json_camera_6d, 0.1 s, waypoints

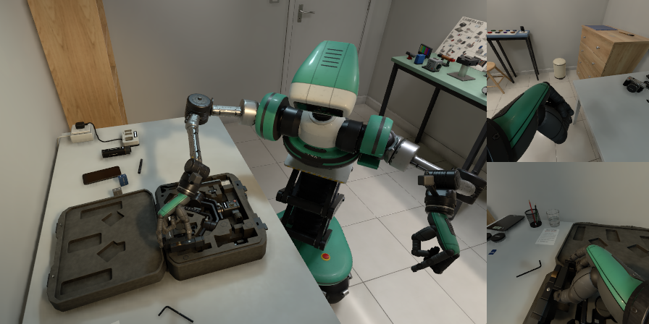R -204 231 971, 18 98 -3, -95 17 -25, 45, tips 16 6 126, 16 87 127, 6 45 63, -10 43 56, -22 42 51. L 403 246 761, -58 77 25, -40 -54 74, 0, tips 21 -44 80, 17 -48 124, 6 -44 74, -10 -41 66, -22 -39 59. Base. Camera 1615, 2 -81 -58
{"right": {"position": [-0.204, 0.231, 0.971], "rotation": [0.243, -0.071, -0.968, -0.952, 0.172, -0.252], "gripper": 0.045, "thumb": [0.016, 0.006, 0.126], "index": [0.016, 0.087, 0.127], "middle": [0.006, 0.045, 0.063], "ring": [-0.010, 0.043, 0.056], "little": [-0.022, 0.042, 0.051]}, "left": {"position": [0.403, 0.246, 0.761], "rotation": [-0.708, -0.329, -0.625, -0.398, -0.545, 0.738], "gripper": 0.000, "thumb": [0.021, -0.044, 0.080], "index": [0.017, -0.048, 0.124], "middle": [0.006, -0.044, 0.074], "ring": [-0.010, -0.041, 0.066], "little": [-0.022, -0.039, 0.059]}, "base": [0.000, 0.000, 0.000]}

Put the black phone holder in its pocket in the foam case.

{"right": {"position": [-0.204, 0.233, 0.972], "rotation": [0.240, -0.067, -0.968, -0.953, 0.176, -0.248], "gripper": 0.030, "thumb": [0.019, 0.033, 0.123], "index": [0.017, 0.060, 0.125], "middle": [0.006, 0.045, 0.063], "ring": [-0.011, 0.043, 0.056], "little": [-0.022, 0.042, 0.051]}, "left": {"position": [0.403, 0.245, 0.761], "rotation": [-0.708, -0.322, -0.629, -0.411, -0.538, 0.736], "gripper": 0.000, "thumb": [0.021, -0.044, 0.080], "index": [0.017, -0.048, 0.124], "middle": [0.006, -0.044, 0.074], "ring": [-0.010, -0.041, 0.067], "little": [-0.022, -0.039, 0.059]}, "base": [0.000, 0.000, 0.000]}
